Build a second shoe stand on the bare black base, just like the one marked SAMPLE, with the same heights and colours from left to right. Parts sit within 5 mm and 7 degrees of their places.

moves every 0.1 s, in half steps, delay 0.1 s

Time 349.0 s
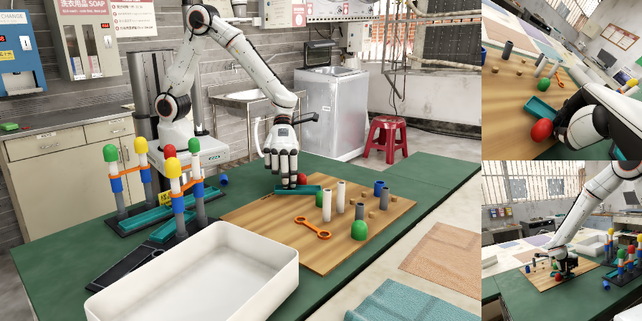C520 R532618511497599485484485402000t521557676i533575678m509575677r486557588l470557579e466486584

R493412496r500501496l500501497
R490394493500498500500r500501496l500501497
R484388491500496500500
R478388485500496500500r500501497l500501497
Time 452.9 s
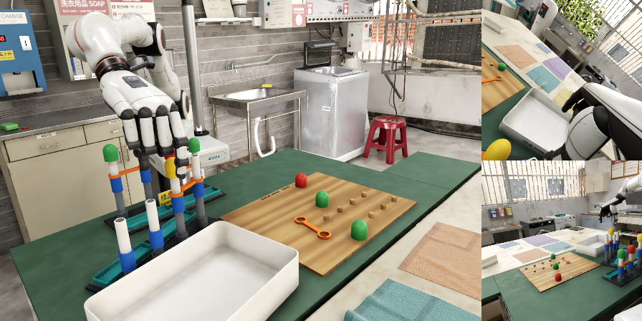C520 R461562414504600493577492437061t521509677i521621678m509562606r486558593l470555584e429500540

R598504547501470499500t500510500i500488493
R598508547501468499500t500509497i500488486
R597512545504466498500t500509491i502488480
R595516544504466498500t501510483i502490486
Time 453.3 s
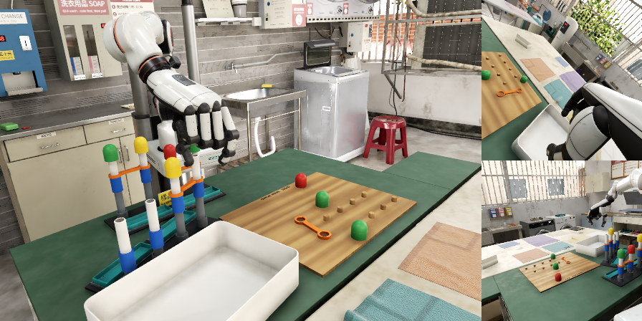C520 R483563424505600495590493457038t522523673i522603663m509562606r486558593l470555584e435500540

R597522545504468498500t501506487i502490494
R595524544503468500500t501504490i501494499
R591530543501470499500t501507493i501495500
R591536543501472499500t501511495i500495500
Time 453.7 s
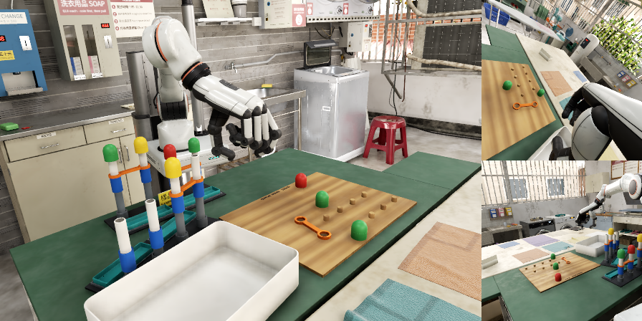C520 R504569433506600497598494480024t523532657i524594656m509562605r486558593l470555584e443504537

R587542542503474497500t501510498i500496500
R585550540503476497500t501507500
R578560536501478499500t500502500
R572566534501482499500t500501500
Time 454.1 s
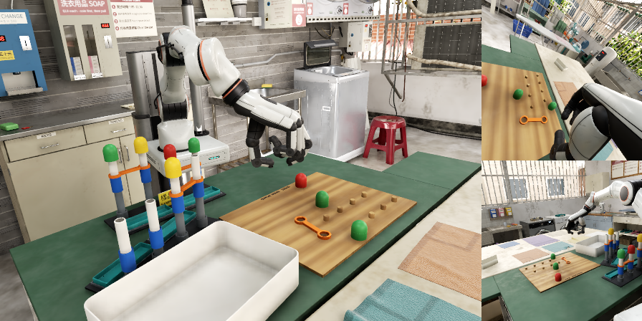C520 R523580441506600500600494499012t524542655i525591657m509561605r486558593l470555584e451510534

R565578530501486499500t500497500
R556586527501488499500t501501499i501496499m500500499r500500499l501500499
R543592521500490500500t500502500i500499500m500501500r500500501l501500500
R532596516499494499500t500504499i500498499r499500500
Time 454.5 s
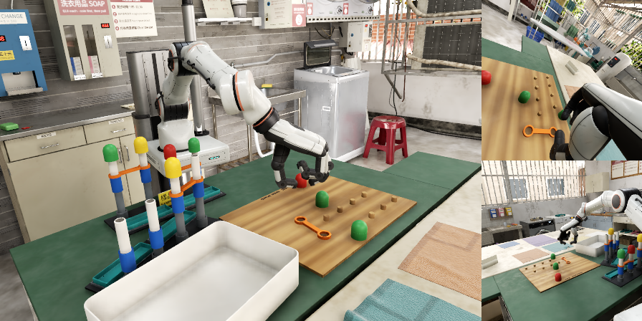C520 R536598447506600502599494509011t524542654i525589656m509562605r486558593l470555584e458518532

R520596510500496497500t500501500i500501500m500500501r500500501l500500501
R512582505i500501500
R504564501
R501546501499500499500
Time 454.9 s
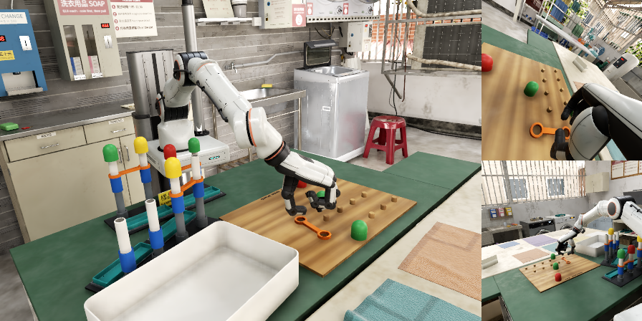C520 R539617448506600502599494511011t524544654i525590656m509562605r486558594l470555585e461525529

R499522501
R499506501
hold
hold
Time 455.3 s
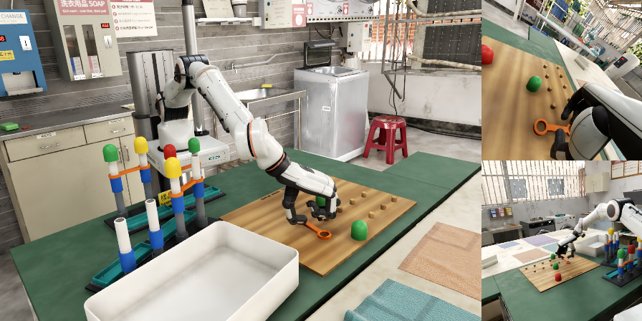C520 R539620448507600502599493511011t524544654i525590656m509562605r486558594l470555585e462526528

hold
hold
R496498502
R494498500
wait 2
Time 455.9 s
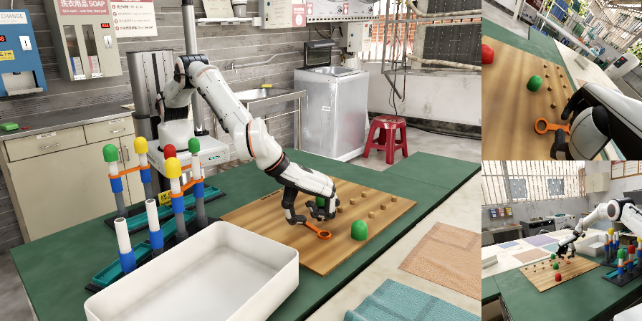C520 R539620448507600502599493511011t524544654i525590656m509562605r486558594l470555585e461526528

hold
R499518501
R499536501
R499532501
hold
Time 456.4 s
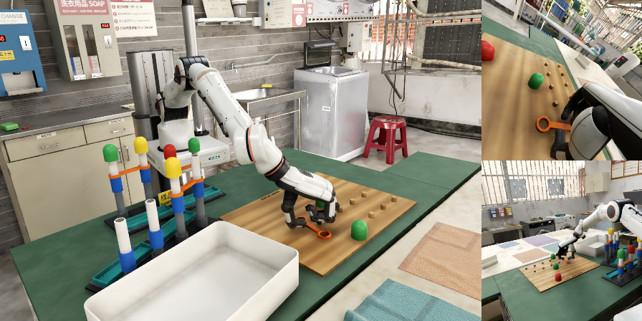C520 R539625448506600502599493511011t524544654i525590656m509562605r486558594l470555585e462528527

hold
Rt500502501i500498500
Rt500507501i501492500
R499502501t500500501i500499500
Rt500503499i500497498m500500498r500500498l500500498
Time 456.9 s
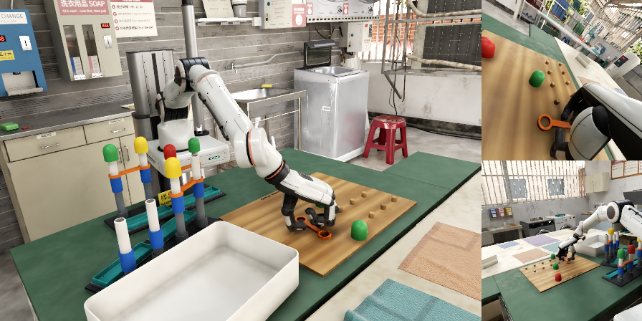C520 R539625448506600502599494511005t525547654i526585657m509561605r486558594l470555585e462528527

Rt500506498i500495497m500499495r500500496l501500496
Rt500509498i501492497r500500496l501501496
Rm500500495r499500496l501501496
Rt501506498i501495498m500500495r499500496l501501496
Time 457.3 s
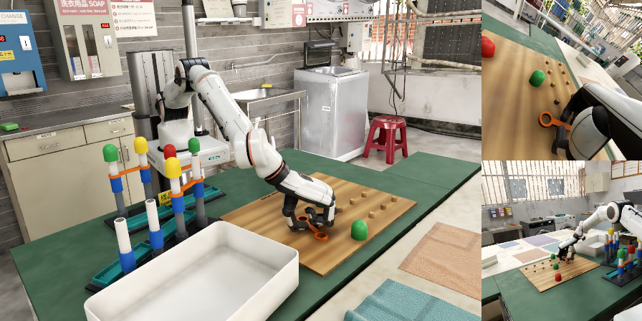C520 R539626448506600502599493511000t525551653i526582655m509561601r486558590l470556581e462528527

R499496501i501494498m500500496r500501496
R499474501t501506498m500500496r500501496l500501497
R496446502i501493498m500500496r500501496l500501497
R490416499t500507498m500500496r500501496l500501497
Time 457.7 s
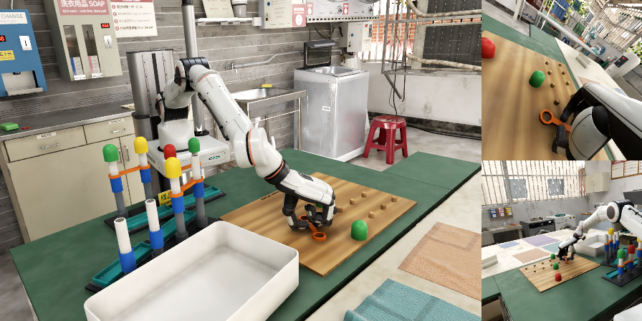C520 R539622448507600502599493511000t525552653i526582655m509561595r486558584l470557576e461526528

R481402497500502500500i501492497m500501497r500501496l500501497
R474398493
R464402489501504501500t501508497i502491496m500502498r499502498l500501499
R453404484501506501500
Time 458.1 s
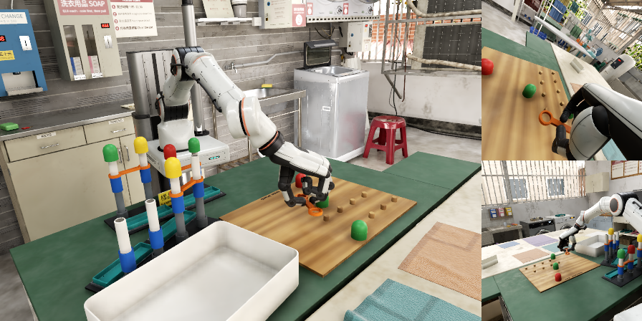C520 R535602447507600501599493510000t525552654i526582656m509562591r486559580l469559573e457517532

R443412480501508501500
R432422476503510500500
R422430472501512501500
R417440470501514501500
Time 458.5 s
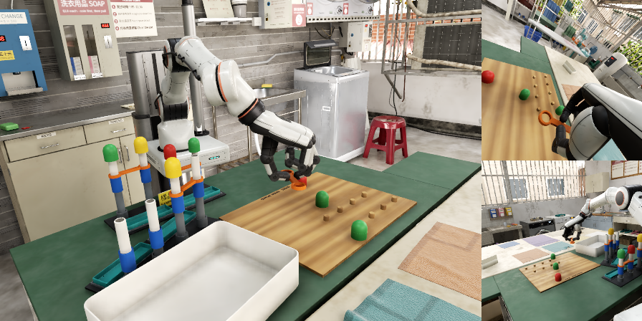C520 R522584442507600501600493503000t525552654i526581657m509563590r486560580l469559573e450511533

R414448470501514501500
R408456467500516500500
R408464467500518500500
R404470466501520501500
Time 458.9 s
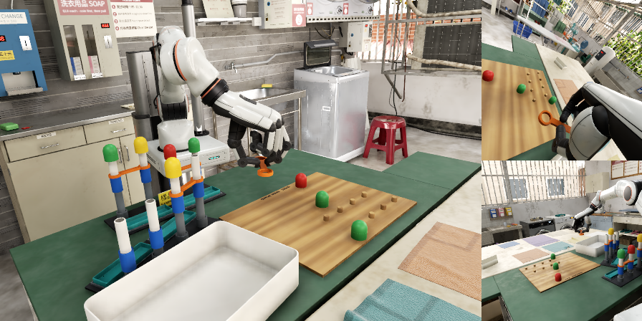C520 R503573435507600500599493491000t525552654i526581657m509563590r486560580l469559573e442507534

R404476466501520501500
R401480463500520500500
R402484465499520501500
R402488465500520503500
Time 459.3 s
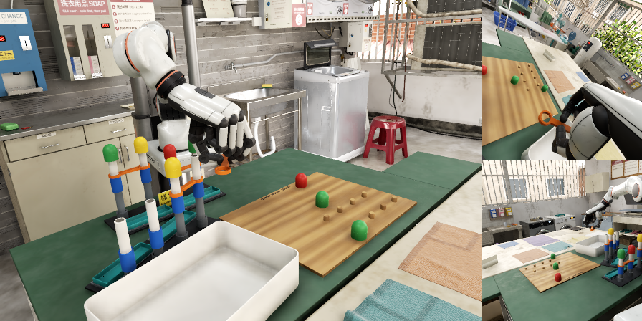C520 R482569427508600500597492476000t525552654i526581657m509563590r486560580l469559573e433507533

R405490464500520503500
R404496463500518500500
R404500466499516501500
R407510466499514501500
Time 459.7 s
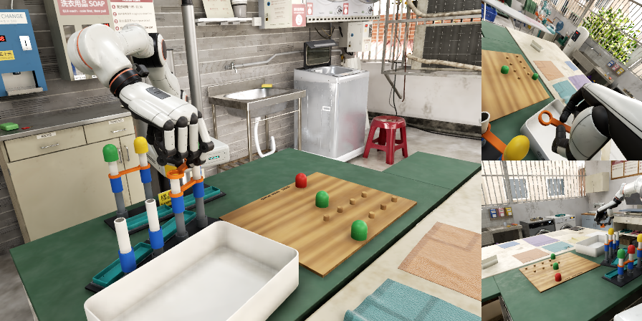C520 R460568419507600499592493462000t525552654i526581657m509563590r486560580l469559573e425510530

R411522467499514501500
R425542472500510500500
R447552481499506501500
R471552490
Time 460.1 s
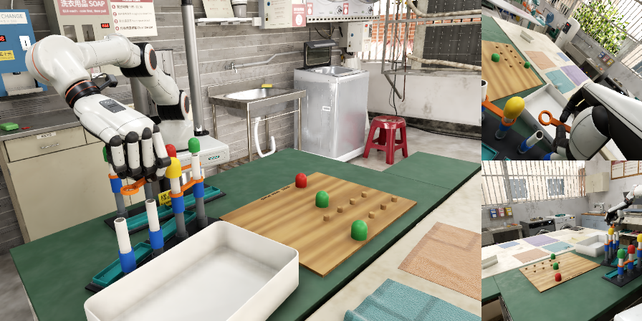C520 R442574412507600499589493454000t525552654i526581657m509563590r486560580l469559573e418517526

R491538498499502501500
R499520501
hold
hold
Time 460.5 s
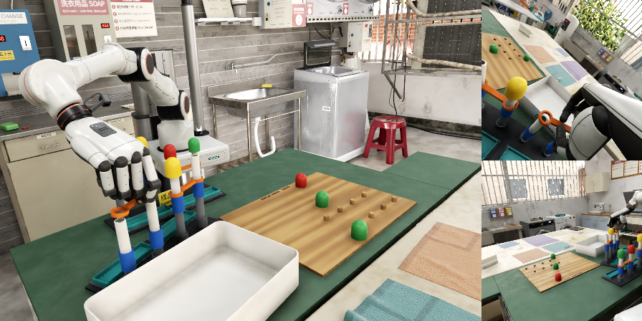C520 R440582411507600499588493453000t525552654i526581657m509563590r486560580l469559573e418518526

hold
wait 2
R503496503
R504496504
hold
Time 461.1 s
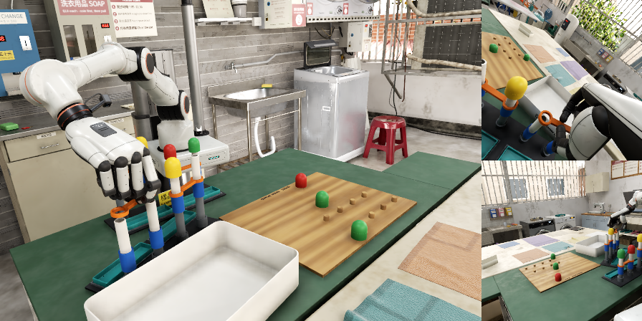C520 R440582411506600498588493453000t525552654i526581657m509563590r486560580l469559573e418517526

hold
R500498503
hold
R500500503500502500500
R499504501500508497500
R497508503501510496500
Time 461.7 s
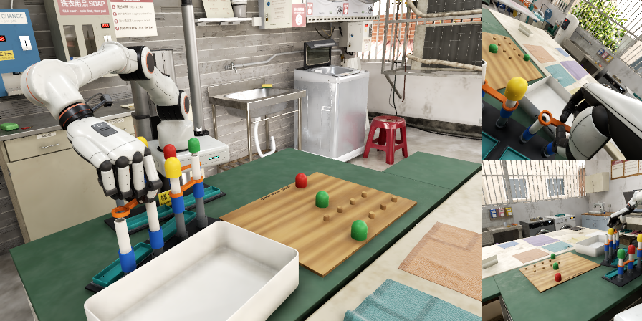C520 R440582411507600498587493452000t525552654i526582657m509563590r486560580l469559573e418516527

R497510503501512496500
R499510501500510497500
R500508503499506499500
R500510503500504500500
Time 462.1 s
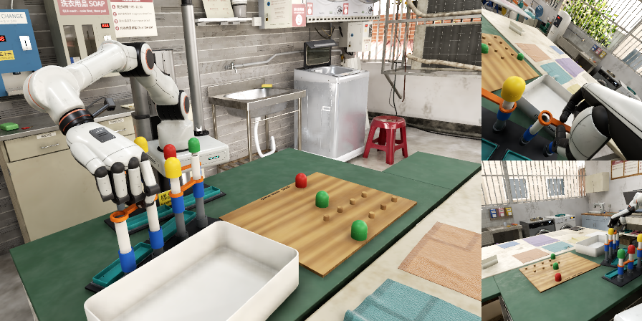C520 R440585411509600499583491445000t525552654i526581657m509563590r486560580l469559573e418514528

R500512503
R501514501
R500518503
R500516503
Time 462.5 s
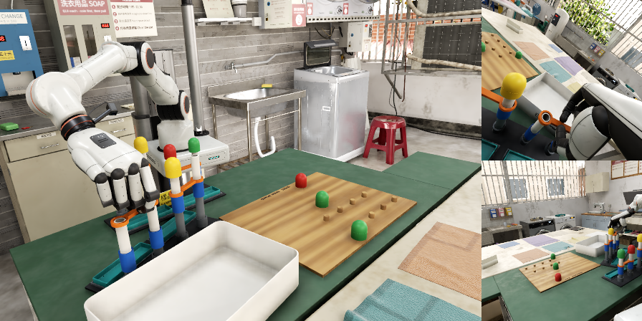C520 R440588411509600499582492444000t525552654i526582657m509563590r486560580l469559573e418514528

R500508503
hold
hold
R502502504492500506500
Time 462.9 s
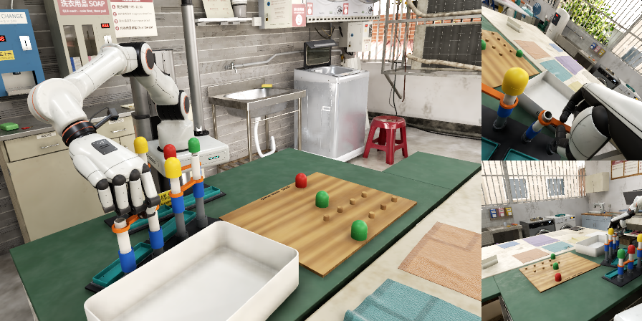C520 R440590411509600499582492444000t525552654i526581657m509563590r486560580l469559573e418514528

R502508504483502509500
R503510506478502512500
R502512507477502517500
R503514506477502517500
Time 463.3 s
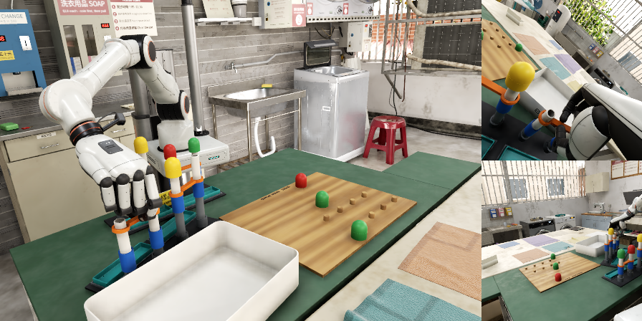C520 R440592411502599487583491444000t525552654i526581657m509563590r486560580l469559573e421505535

R503514506475502515500
R502516507475504515500
R502520507477504517500
R502524504478502515500
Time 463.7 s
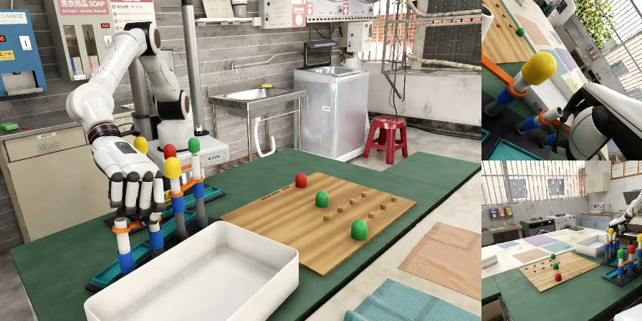C520 R440594411490595470582491444000t525552654i526582656m509563590r486560580l469559573e424497542

R499528504482502514500
R497530503486502512500
R499532501490500507500
R497526500
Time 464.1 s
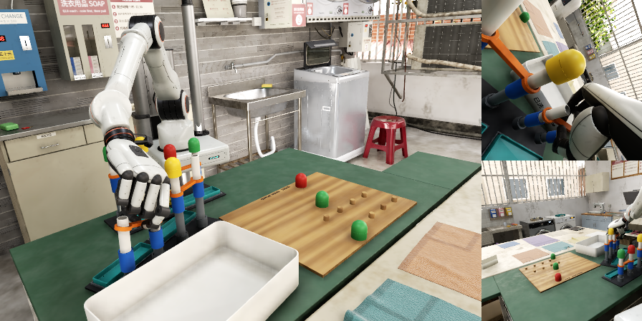C520 R440598411481589458582491444000t524552653i526581656m509563590r486560580l469559573e426495545

R497522500499500501500t500506498m500501499r500501499
R499510501t500504499i500498500
Rt500502500
Rt500501501i500500501
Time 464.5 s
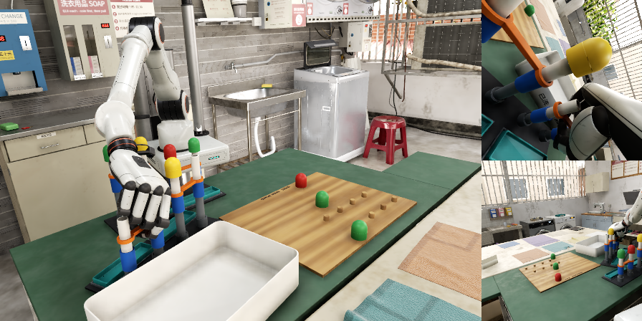C520 R439603410480588457582492444000t525558652i527576654m509564589r486561579l469559572e426496544

Rt500500501i500501501m500500501
Rt500499501m500499503r500499502l501499502
Ri499501500m500498505r500499504l501499503
Rt499498500i499501500m500499506r500498505l501498504
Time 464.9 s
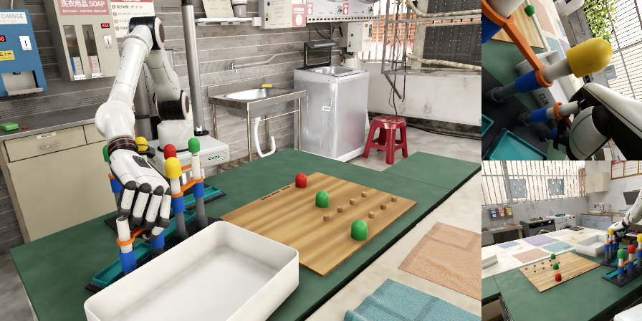C520 R439602410480588457582492444000t525557654i527577655m509563591r486560581l469559574e426496544

Rt500498500i500501501m500499505r500499505l501499504
Ri500501501m500500505r500499504l501499504
Rm500500504r500499504l501499503
Rm500500504r500499503l500499503
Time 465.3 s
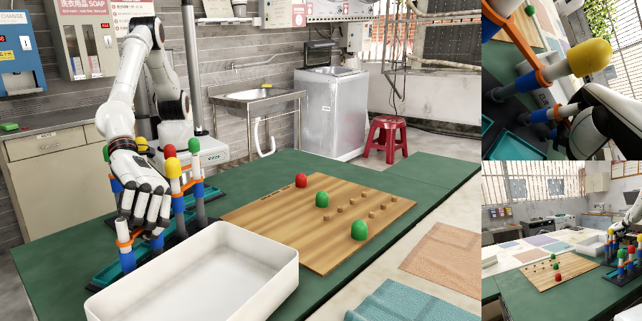C520 R439603410480588457582492444000t525555654i526579656m509562598r486558587l470557579e426496544

Rr500499502
Rt500498501i500501500m500500502r500500502
Rt500495501i499505500m500500503r500500502l501500502
Rt500491501i499509500r500500503l501500503
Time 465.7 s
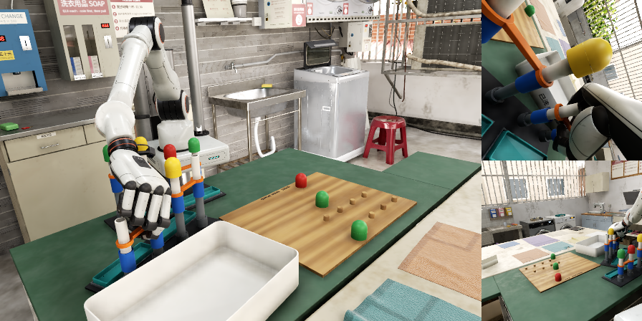C520 R439603410480588457582492444000t525554654i526580657m509562601r486558590l469556581e426496544

Rt500491500i499509500m499500503r500500503
Rm499500502
Ri499502500m500500502
hold
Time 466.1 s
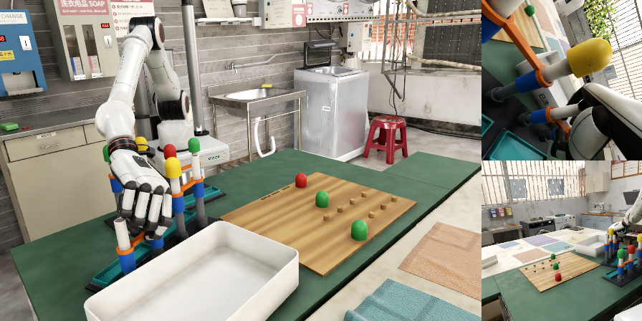C520 R439602410480588457582492444010t525544655i525590657m509562605r486558593l470556584e426496544

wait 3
R500496503
R500490503
R500468503
R501444501
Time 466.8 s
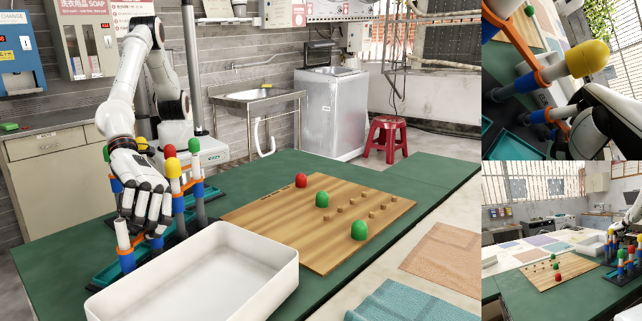C520 R439600411480588457582492444011t525544655i525590657m509562606r486558593l470556584e426495545

R500434500504500496500
R500440500511498491500
R496458499521498486500
R496472496526498483500
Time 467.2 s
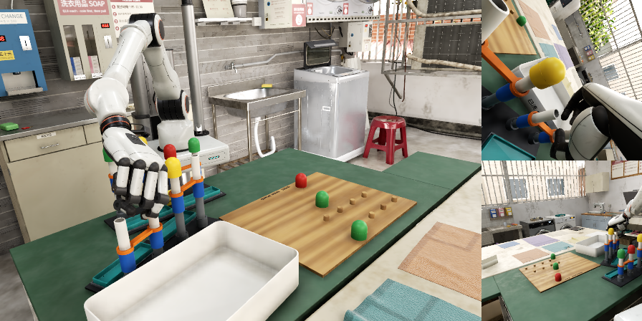C520 R439588410486592464583491444011t525544655i525590657m509562606r486558593l470556584e424494546

R494482495530496482500
R494482495532496480500
R496480496529498480500
R494482497528498482500
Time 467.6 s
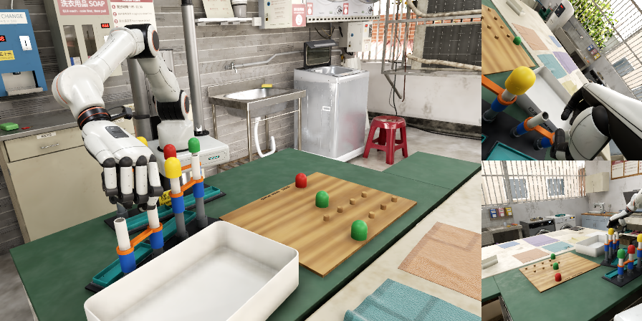C520 R439584410500599485583492444011t525544655i525590657m509562606r486558593l470556584e421504536

R496484499523498483500
R497490497518498486500
R500494500510498493500
hold
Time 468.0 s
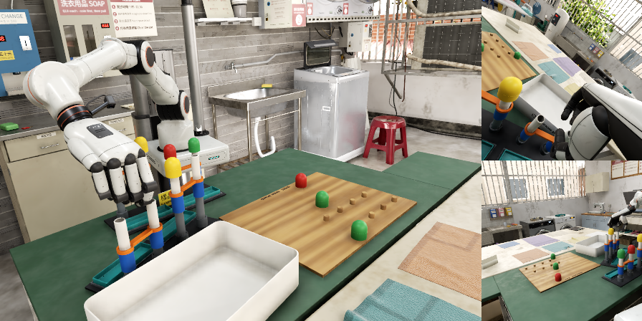C520 R439582410509600498583491444011t525544655i525590657m509562606r486558593l470556584e418514528

hold
R500498503
hold
Rt500496506i500505506m499500506
Rt500482517i498523519m498502527
Rt500464522i501543521m498531558
